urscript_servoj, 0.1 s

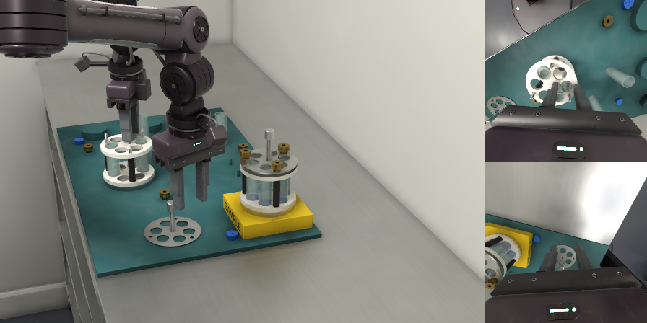R joints 123 60 -133 107 -72 11 22, 450 -334 132, -1 0 -100, -94 -34 1, 35. L joints 106 14 -114 104 -68 9 149, 419 18 107, 1 1 -100, 51 86 1, 31. Torso joints 822. Base. Camera 173 -1420 748, 29 85 -44, 95 -32 0
servoj([2.1443, 1.0534, -2.3264, 1.8703, -1.2609, 0.1905, 0.3927]) # right
rq_move(173) # right
servoj([1.8470, 0.2441, -1.9832, 1.8229, -1.1806, 0.1614, 2.5948]) # left
rq_move(182) # left
set_torso([0.822])
set_base([0.000, 0.000, 0.0000])

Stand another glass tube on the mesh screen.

servoj([1.8586, 0.2485, -1.9727, 1.8266, -1.1910, 0.1738, 2.5953]) # left
rq_move(163) # left
set_base([0.000, 0.000, -0.0002])
